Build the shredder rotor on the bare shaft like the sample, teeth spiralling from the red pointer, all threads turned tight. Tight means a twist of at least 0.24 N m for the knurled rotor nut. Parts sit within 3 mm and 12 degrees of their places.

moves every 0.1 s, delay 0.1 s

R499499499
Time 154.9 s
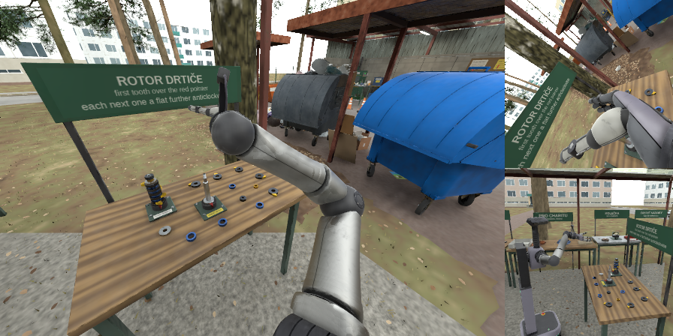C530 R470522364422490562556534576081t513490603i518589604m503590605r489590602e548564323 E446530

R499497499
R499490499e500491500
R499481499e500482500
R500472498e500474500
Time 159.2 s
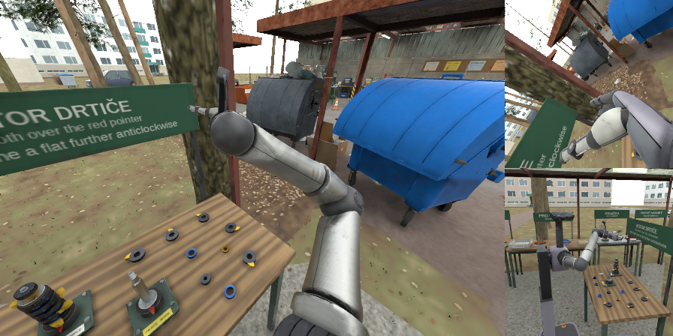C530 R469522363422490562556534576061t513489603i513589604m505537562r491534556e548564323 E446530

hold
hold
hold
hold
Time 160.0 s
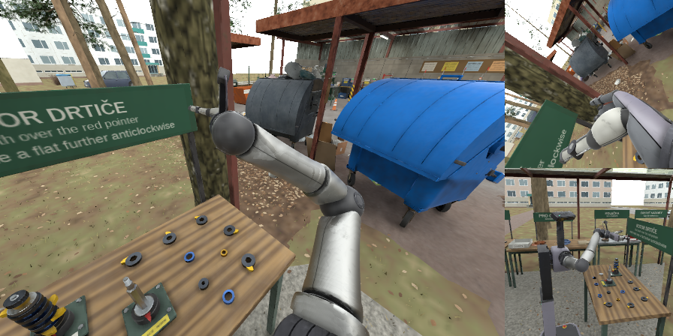C530 R470522364422490562556534576061t513489603i513589604m505537562r491534556e548564323 E446530

E510506
E535521
E568542
E599561
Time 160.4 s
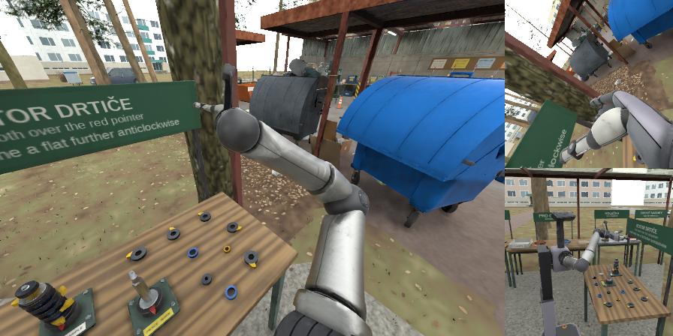C532 R480521366427490568561534571061t513489603i513589604m505537562r491534556e555563319 E450533

E618573
E619574
E603563
E571544
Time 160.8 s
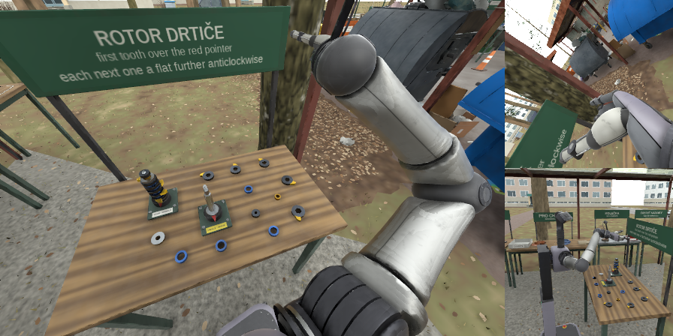C547 R538516363461490592585534540061t513489603i513589604m505537562r491534556e587558290 E475548

hold
hold
hold
hold
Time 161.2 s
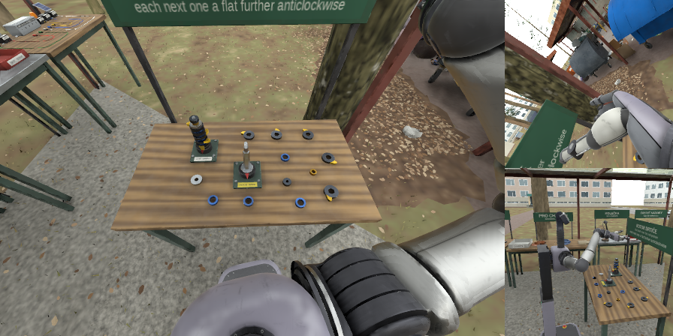C556 R569513352484490598592534518061t513489603i513589604m505537562r491534556e599556269 E489556

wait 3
R498502501499500500500
R494514507496500500500
R487535516491500501500
R479562525485501501500
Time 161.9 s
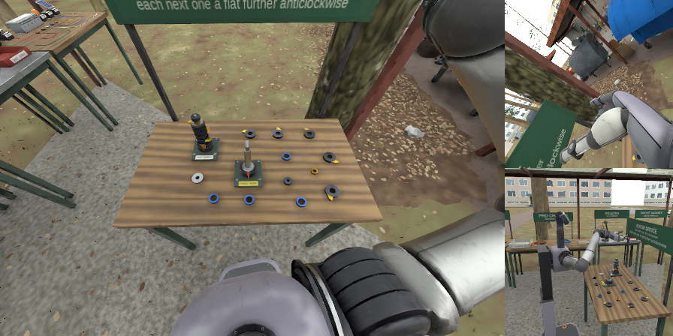C556 R569514353484492598592535517061t513489603i513589604m505537562r491534556e599556269 E489557

R475590528478502502500
R474616525473504501500e493498515
R478638512468507500500e492497516
R486652494465510499500e491499518
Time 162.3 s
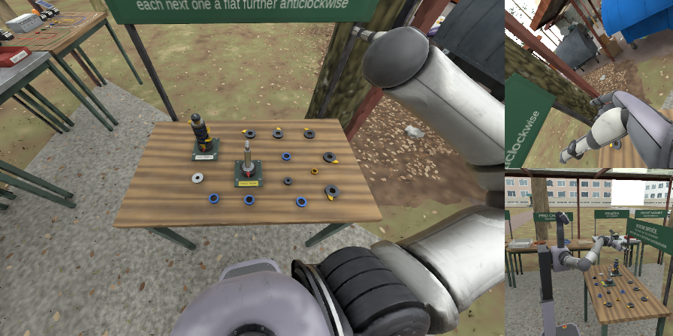C556 R561543362487514598592539507061t513489603i513589604m505537562r491534556e597555273 E489557

R496655471464513497500e491503519
R507649450464516495500e490505520
R517633432466517492500e491506518
R524611422469516489500e492506516
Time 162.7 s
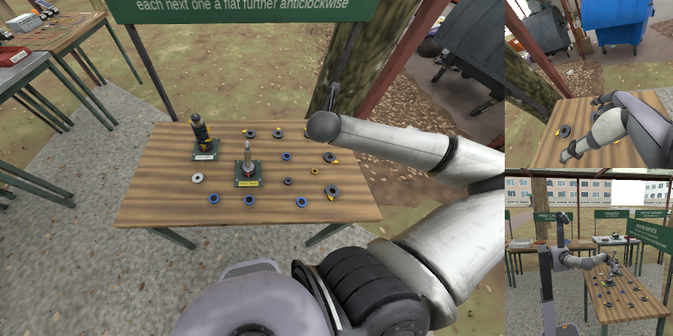C556 R560604352504558582591531474061t513489603i513589604m505537562r491534556e593556281 E489557

R527586420473515488500e493506514
R527562427478512489500e493506511
R523541441484510491500e495504508
R515523460490506493500
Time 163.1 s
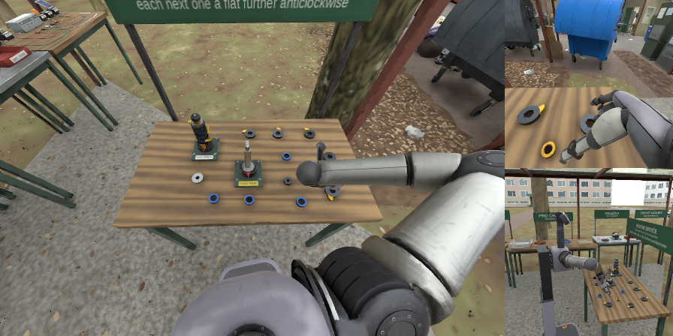C556 R570635324525577558588507452061t513489603i513589604m505537562r491534556e591558286 E489557

R507510479495503496500
R502503492
R500500498499501500500
hold
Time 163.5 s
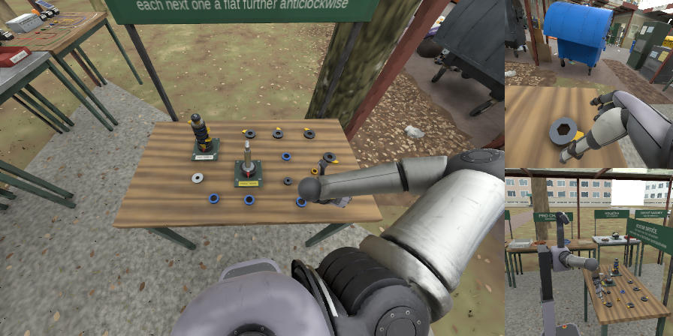C556 R573639317531580552586500449061t513489603i513589604m505537562r491534556e590559287 E489557

hold
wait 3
R498499500
hold
R498499500
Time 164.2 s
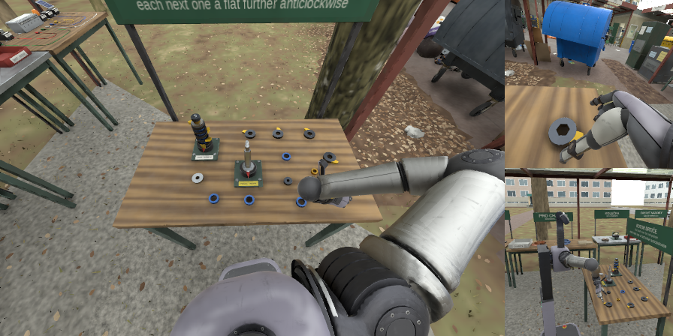C556 R573639317531580552585500448061t513489603i513589604m505537562r491534556e590559287 E489557

hold
hold
R500505504t500505501i500496501
R501512509
R504520514t500506501i500494501
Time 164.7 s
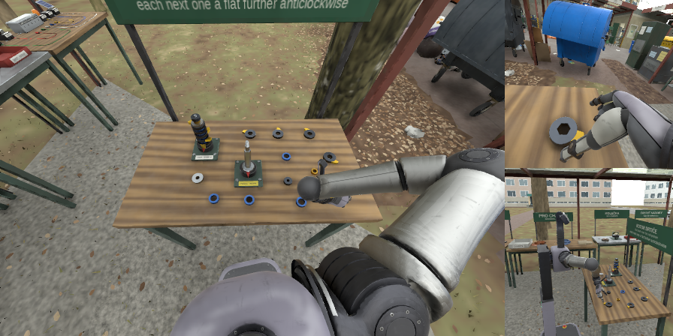C556 R573641318531580552585500448055t513493604i513585605m505537562r491534556e589559288 E489557

R506523517t500505501i500494501
R506522515t500511502i500488502m500500498r500500498
R505517511t500501500i499500500m501500500r500499500
R503510506i500503499m500500501
